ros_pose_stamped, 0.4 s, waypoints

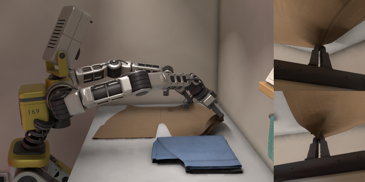R 727 -180 867, 65 -6 -76, 9 100 0, 7. L 746 190 832, 61 -2 -79, 4 100 0, 6. Base. Camera 17 -1485 1350, 24 94 -24, 97 -26 -4
right_pose: {position: {x: 0.7267, y: -0.1797, z: 0.8670}, orientation: {x: 0.040, y: 0.936, z: -0.016, w: 0.348}}
right_gripper: {position: 0.0067}
left_pose: {position: {x: 0.7461, y: 0.1900, z: 0.8318}, orientation: {x: 0.017, y: 0.947, z: -0.006, w: 0.321}}
left_gripper: {position: 0.0063}
base: {forward: 0.0000, left: 0.0000, turn_left: 0.000}

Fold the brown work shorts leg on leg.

right_pose: {position: {x: 0.6903, y: -0.1695, z: 0.9156}, orientation: {x: 0.052, y: 0.933, z: -0.019, w: 0.354}}
right_gripper: {position: 0.0045}
left_pose: {position: {x: 0.7322, y: 0.1925, z: 0.8573}, orientation: {x: 0.016, y: 0.951, z: -0.009, w: 0.310}}
left_gripper: {position: 0.0076}
base: {forward: 0.0002, left: 0.0000, turn_left: 0.000}
